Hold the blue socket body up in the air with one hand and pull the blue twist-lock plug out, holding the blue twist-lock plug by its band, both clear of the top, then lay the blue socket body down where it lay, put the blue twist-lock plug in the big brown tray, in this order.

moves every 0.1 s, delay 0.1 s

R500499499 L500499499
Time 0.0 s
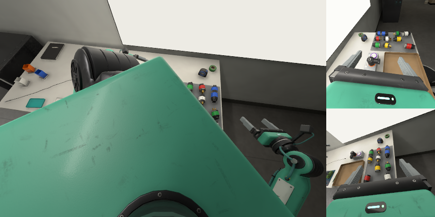C565 R604631297489551585598521500110e574642174 L477643378589545501490522403110e410630287

R499501499 L500501499
R499506499e500507500 L499506499e500506500
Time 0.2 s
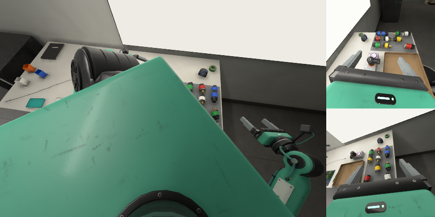C565 R604631297489551585598521500110e574642174 L477643378589545501490522403110e410630287

R499512498e500514500 L499512498e500514500
R500518498e500520500 L499517498e500520500
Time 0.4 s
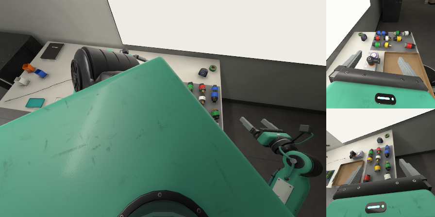C565 R604632297489551585598521500110e574642174 L477643378589545501490522403110e410629287

R500522499e499521499 L500522499e500521500
R500526499e498521499 L500525499e501522499
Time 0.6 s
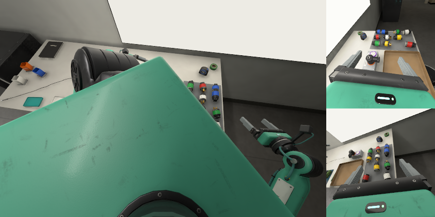C565 R604632297489551585598521500110e574641174 L477643378589545501490522403110e410629287

R499523499e499521499 L500523499e501521499
R499520498e500521499 L499520499e500521500
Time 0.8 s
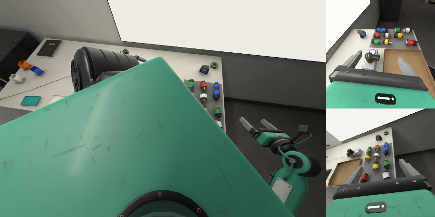C565 R604633297489551585598521500110e574642174 L477645378589545501490522403110e410629287

R500519498e500521500 L499519499e500521500
R500520498e500521500 L499519499e500521500
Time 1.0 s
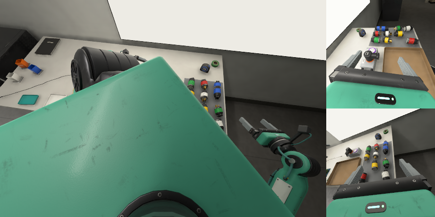C565 R604633297489551585598521500110e574642173 L477645378589545501490522403110e411629287

R499520499e500521500 L500520499e500521500
R499520499e500521500 L500520499e500521500
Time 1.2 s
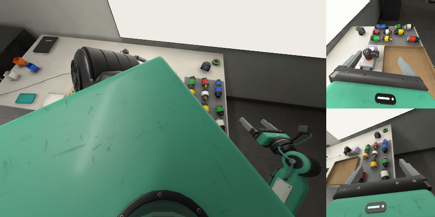C565 R604633297489551585598521500110e574642173 L477645378589545501490522403110e411629287

R500520499e500521500 L500519498e500521500
R500520499e500521500 L500519498e500521500
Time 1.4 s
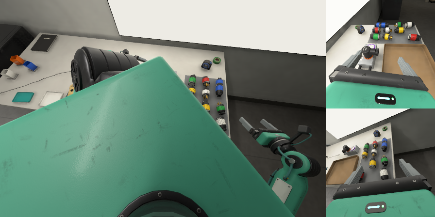C565 R604633297489551585598521500110e574642173 L477645378589545501490522403110e411629287

R500520499e500521500 L499520499e500521500
R499520499e500521500 L499520499e500520500
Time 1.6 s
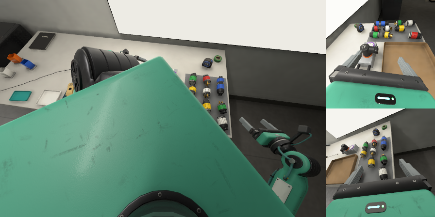C565 R604633297489551585598521500110e574642174 L477645378589545501490522403110e411629287

R499519499e500520500 L500519499e500520500
R500517499e501520500 L500517499e499519500
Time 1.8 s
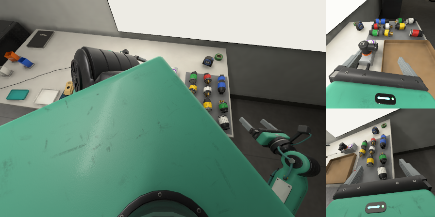C565 R604633297489551585598521500110e574642174 L477645378589545501490522403110e411629287

R500513498e503519501 L500513499e498519501
R500507498e502513501 L499506499e498513501
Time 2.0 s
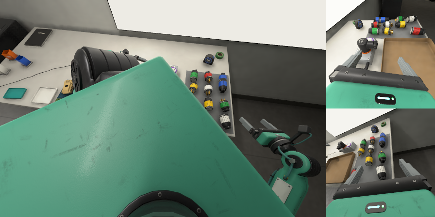C565 R604633297489551585598521500110e574642174 L477644378589545501490522403110e410629287

hold
hold
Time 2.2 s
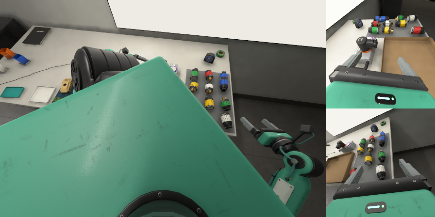C565 R604631297489551585598521500110e574642174 L477642378589545501490522403110e410630287

hold
R499500499
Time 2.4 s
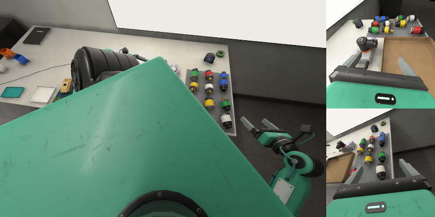C565 R604631297489551585598521500110e574642174 L477643378589545501490522403110e410630287

L500500499
R499500504
R498500514
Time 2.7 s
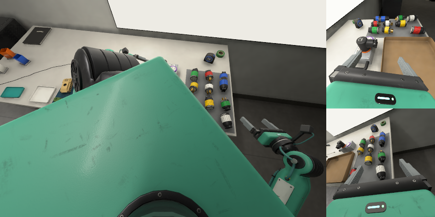C565 R604631297489551585598521500110e574642174 L477643378589545501490522403110e410630287

R497500527
R496501539
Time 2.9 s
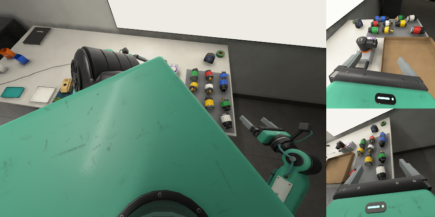C565 R604632300489551585598521501110e574643177 L477643378589545501490522403110e410630287

R494503547499500500500
R494505549497501499500
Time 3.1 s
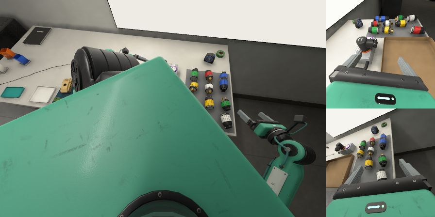C565 R603632308489551585598521501110e575643184 L477643378589545501490522403110e410630287

R494507549494502497468e501495550
R495509548491503496500e501491553
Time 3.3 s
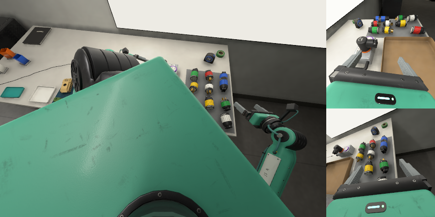C565 R602633319489553584598521500110e576642194 L477643378589545501490522403110e410630287

R495511548488504496500e502486553
R496513547487504495500e503482553
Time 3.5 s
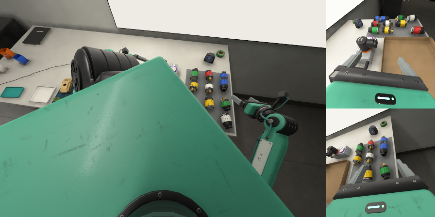C565 R601635330492558581598518497082e576640205 L477643378589545501490522403110e410630287

R496517546486504495500e504479551
R496521544486504495500e515471547 L500499498
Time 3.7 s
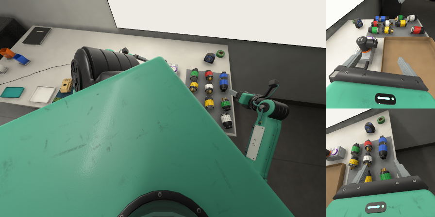C565 R600638341496566575599514492078e577636217 L477643378589545501490522403110e410630287

R498523539486504495500e523465541
R502525531487504495500e522463537
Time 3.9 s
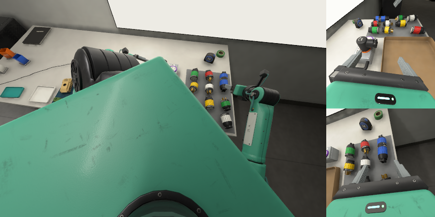C565 R599643351501574568599510488078e580630227 L477643378589545501490522403110e410630286

R503523522489504496500e517468531
R503518514492503497500e512475523
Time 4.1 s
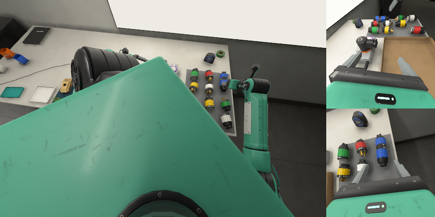C565 R599649358505580560599505485078e584623235 L477643378589545501490522403110e410630286

R502512506495502498500e509482514
R501505502e506489507
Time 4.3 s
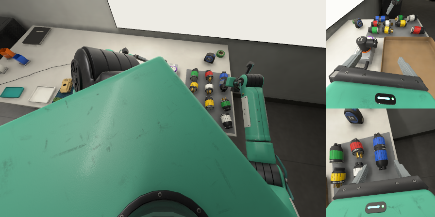C565 R599653362509583554598501482078e587617240 L477643378589545501490522403110e410630286

R501501499499500500500e504493503
hold
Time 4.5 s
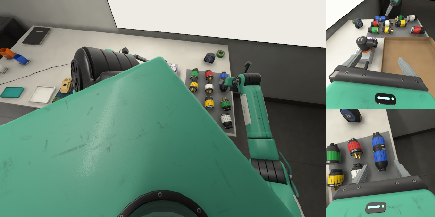C565 R600654363510584553598500482078e588615241 L477643378589545501490522403110e410630286

R500499499
hold
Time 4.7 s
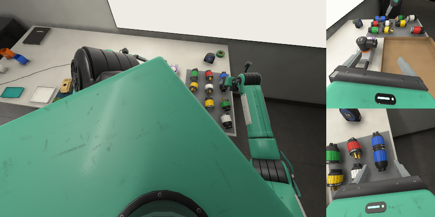C565 R600655363509585552598500482078e589614242 L477643378589545501490522403110e410630286

hold
hold
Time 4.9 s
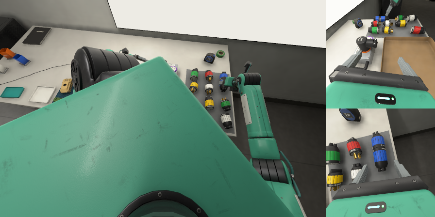C565 R600655363509585552598500482078e589614242 L477643378589545501490522403110e410630286

hold
R500498497
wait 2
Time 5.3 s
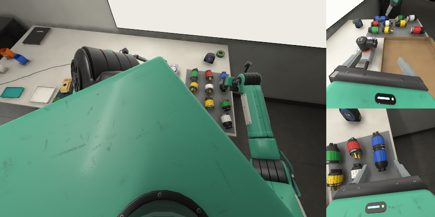C565 R600655363509585552598500482078e589614241 L477643378589545501490522403110e410630286

hold
R499502502
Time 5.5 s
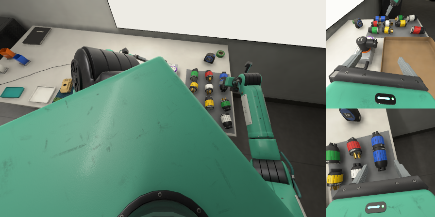C565 R600655363509585552598500482078e589614241 L477643378589545501490522403110e410630286

R500506505e501493507
R502511509e503488511
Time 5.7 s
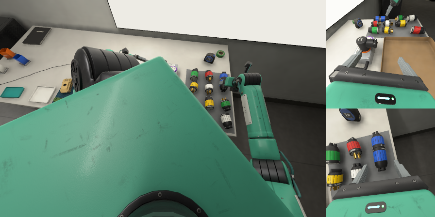C565 R600655363509585552598500482078e589614242 L477643378589545501490522403110e410630286

R503515511500500499500e502485514
R502518512e498485517
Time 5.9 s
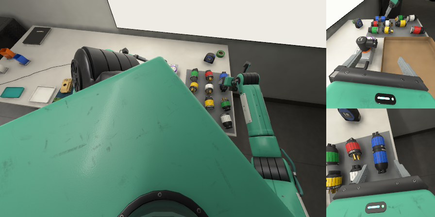C565 R600658365509585552598500482078e589612244 L477643378589545501490522403110e410630286

R502518512e495485518
R503516510e494487517
